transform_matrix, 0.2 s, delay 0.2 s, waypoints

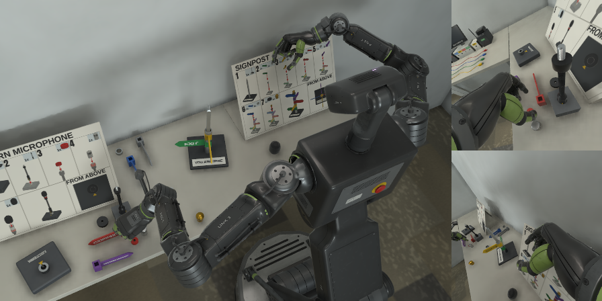R 489 -66 316, -38 66 -64, 87 50 -1, 26, tips 15 18 124, 15 76 126, 6 43 74, -10 40 66, -21 39 60. L 254 602 82, 24 4 -97, 15 -99 0, 28, tips 15 -17 125, 15 -77 126, 7 -43 74, -10 -40 66, -21 -39 60. Base. Camera -487 704 1590, 48 -28 -83, -45 -89 5
right matrix: -0.315 0.868 -0.384 0.489 0.559 0.496 0.664 -0.066 0.767 -0.005 -0.642 0.316; gripper: 0.026; thumb: 0.015 0.018 0.124; index: 0.015 0.076 0.126; middle: 0.006 0.043 0.074; ring: -0.010 0.040 0.066; little: -0.021 0.039 0.060
left matrix: 0.961 0.145 0.237 0.254 0.141 -0.989 0.037 0.602 0.240 -0.002 -0.971 0.082; gripper: 0.028; thumb: 0.015 -0.017 0.125; index: 0.015 -0.077 0.126; middle: 0.007 -0.043 0.074; ring: -0.010 -0.040 0.066; little: -0.021 -0.039 0.060
base: 0.000 0.000 0.000

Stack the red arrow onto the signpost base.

right matrix: -0.317 0.868 -0.383 0.488 0.563 0.497 0.660 -0.066 0.763 -0.006 -0.646 0.316; gripper: 0.027
left matrix: 0.960 0.132 0.245 0.258 0.128 -0.991 0.033 0.606 0.247 -0.001 -0.969 0.073; gripper: 0.022; thumb: 0.015 -0.022 0.124; index: 0.015 -0.071 0.125; ring: -0.010 -0.041 0.066; little: -0.022 -0.039 0.059
